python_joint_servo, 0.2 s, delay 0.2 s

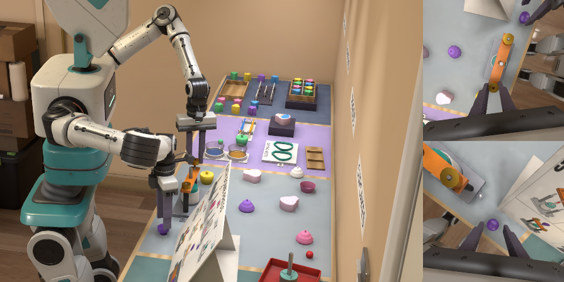R joints 100 42 -118 129 -99 69 66, 325 -161 52, 0 0 -100, 36 -93 0, 56. L joints 127 15 -133 107 122 -54 173, 412 86 139, 0 0 -100, -96 -27 0, 27. Torso joints 388. Base. Camera 444 -1747 1049, 1 91 -42, 100 0 4
right.servo_j([1.737, 0.741, -2.066, 2.255, -1.721, 1.199, 1.145])
right.gripper.move(0.056)
left.servo_j([2.219, 0.269, -2.328, 1.872, 2.127, -0.950, 3.014])
left.gripper.move(0.027)
torso.move(0.388)
base.move(0.000, 0.000, 0.000)

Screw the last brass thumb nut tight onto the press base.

right.servo_j([1.658, 0.714, -2.111, 2.215, -1.823, 1.147, 1.170])
left.servo_j([2.204, 0.237, -2.369, 1.869, 2.125, -0.892, 2.999])
left.gripper.move(0.000)
